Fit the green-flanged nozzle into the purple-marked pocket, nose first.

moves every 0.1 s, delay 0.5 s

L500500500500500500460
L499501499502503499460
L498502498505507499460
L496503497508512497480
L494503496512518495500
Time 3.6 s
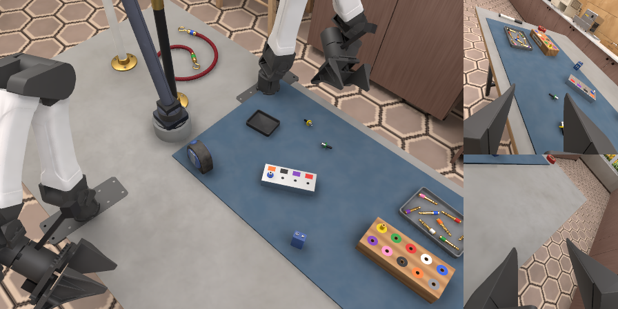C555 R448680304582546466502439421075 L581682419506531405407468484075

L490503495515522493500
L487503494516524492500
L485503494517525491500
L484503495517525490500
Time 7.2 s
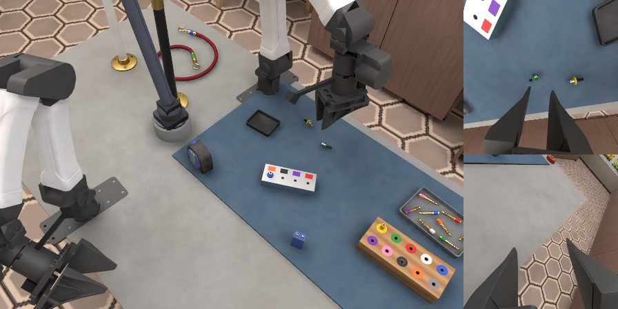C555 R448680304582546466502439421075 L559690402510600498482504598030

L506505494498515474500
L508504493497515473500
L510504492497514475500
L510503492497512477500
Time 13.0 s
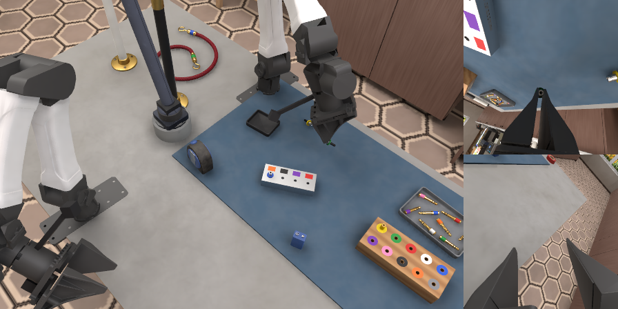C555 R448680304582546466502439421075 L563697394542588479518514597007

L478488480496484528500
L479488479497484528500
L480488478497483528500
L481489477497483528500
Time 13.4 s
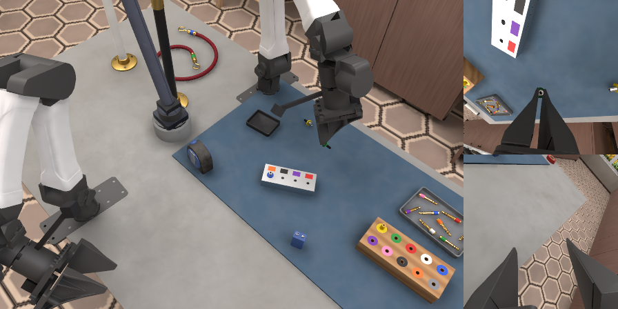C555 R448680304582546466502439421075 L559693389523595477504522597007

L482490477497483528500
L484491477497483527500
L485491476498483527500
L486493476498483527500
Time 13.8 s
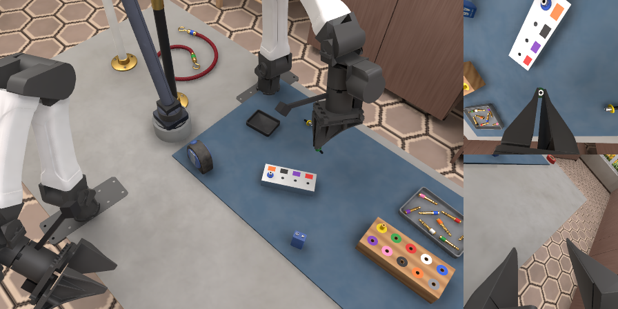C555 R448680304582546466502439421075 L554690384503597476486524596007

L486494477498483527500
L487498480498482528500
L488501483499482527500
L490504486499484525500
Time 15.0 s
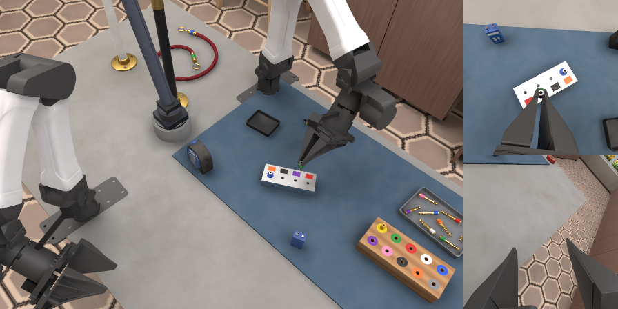C555 R448680304582546466502439421075 L543690371455582465440501580007

hold
L496509499503499501500
L497514499505499499500
L496518497506499498500
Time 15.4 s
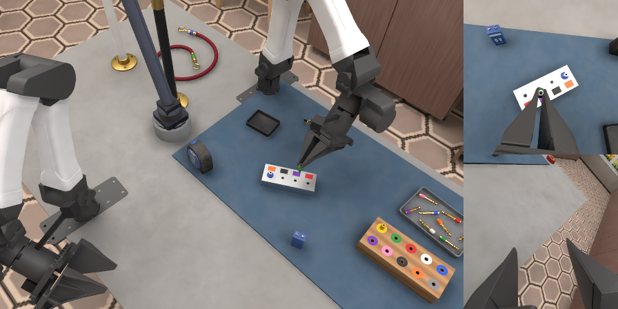C555 R448680304582546466502439421075 L542690370454581464438500579007

L496521497507499498500
L496520498
L497517499505500499500
L497514500
L498512501504500500500
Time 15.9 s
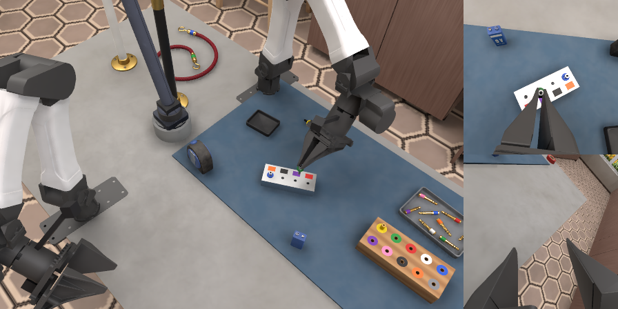C555 R448680304582546466502439421075 L542691369454581464438500579007

L498511501
hold
hold
hold
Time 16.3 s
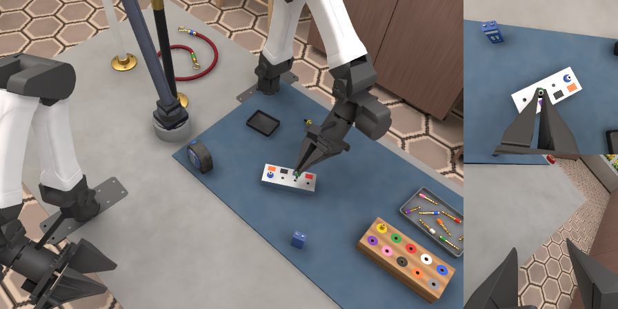C555 R448680304582546466502439421075 L541694368455583467438498579007

hold
L499508501503500501500
L499510502
L498512502504500502500
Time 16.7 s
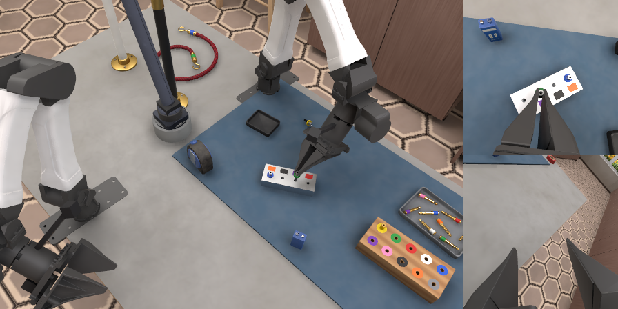C555 R448680304582546466502439421075 L541695368454583468438497579007

L498512502
L498512502504500502500
hold
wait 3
L498510503503500500500
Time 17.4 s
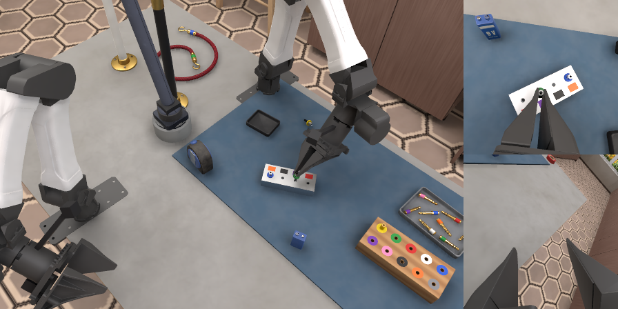C555 R448680304582546466502439421075 L541696368454583469438495578007

L498514503
L498518503
L498521503
L499521504503500499500
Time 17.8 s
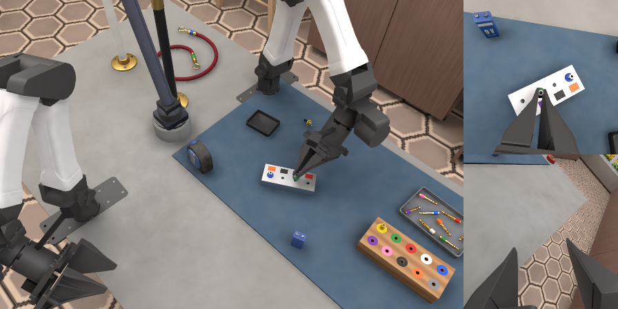C555 R448680304582546466502439421075 L541697368453583470438494578007

L499520504
L499516504502500499500
hold
hold
L499516505503500499517
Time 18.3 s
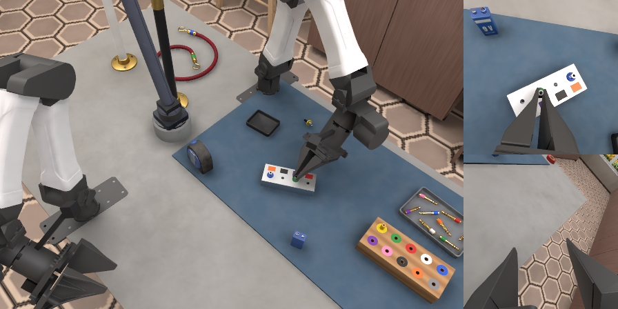C555 R448680304582546466502439421075 L541700368453583470438493578007

hold
hold
hold
L500510504503501498500
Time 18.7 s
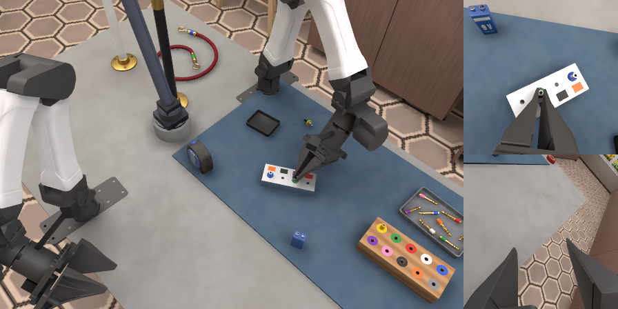C555 R448680304582546466502439421075 L541701368452582469438494578007

L502495501501501498500
L505478499499500497500
L507463500
L510449502
L514443506497501497500
L517447512
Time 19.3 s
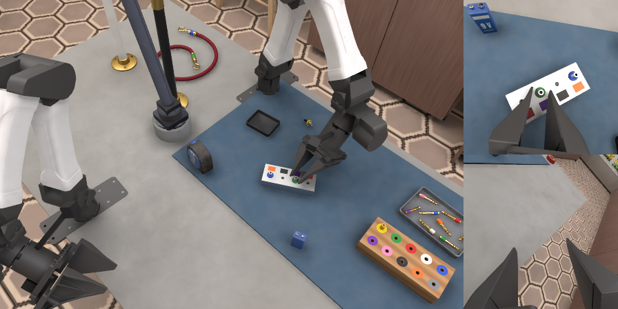C555 R448680304582546466502439421075 L541701368453582469438494578024

L516461517
L511474517
hold
hold
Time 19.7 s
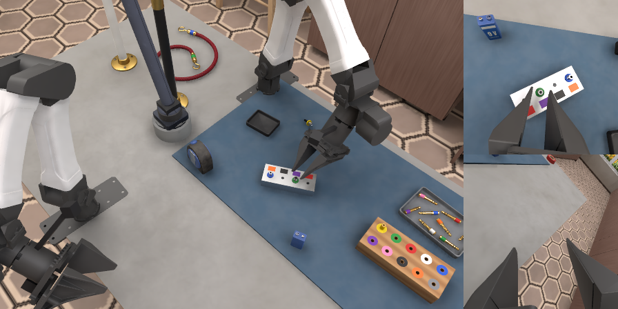C555 R448680304582546466502439421075 L542694368454583468438496578024

hold
hold
hold
hold
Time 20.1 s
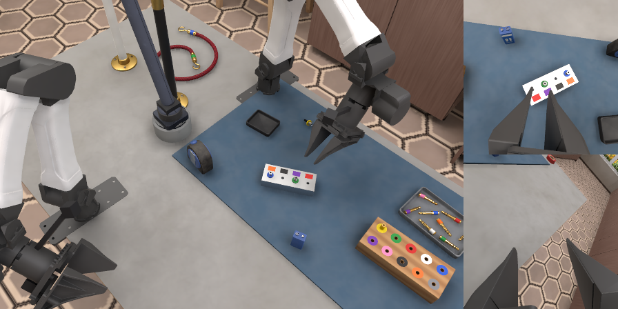C555 R448680304582546466502439421075 L547683370455583467437497578024

hold
hold
hold
hold
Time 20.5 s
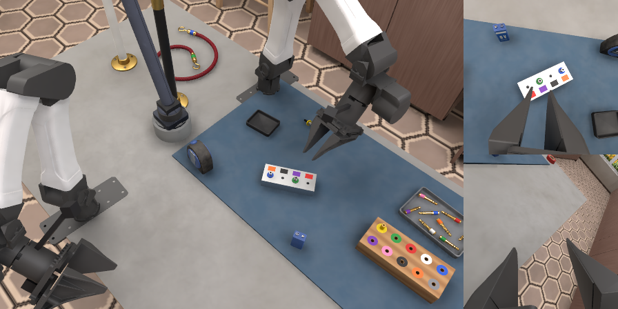C555 R448680304582546466502439421075 L546683372453583469438494578024

hold
hold
hold
hold
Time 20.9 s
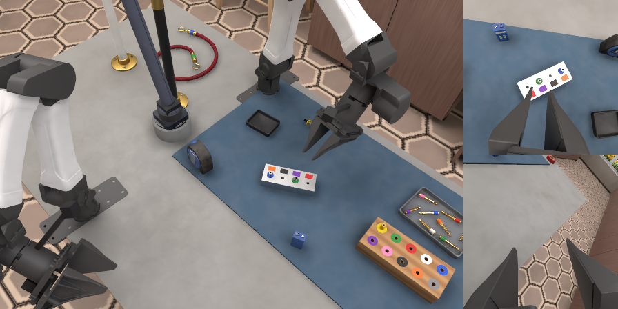C555 R448680304582546466502439421075 L546683372453583470438494578024

hold
hold
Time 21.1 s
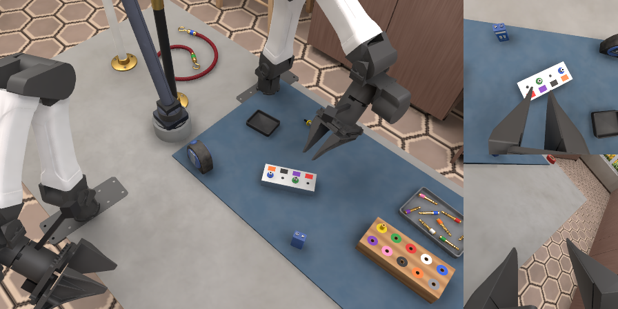C555 R448680304582546466502439421075 L546683372453583470438494578024

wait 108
L503494500
done
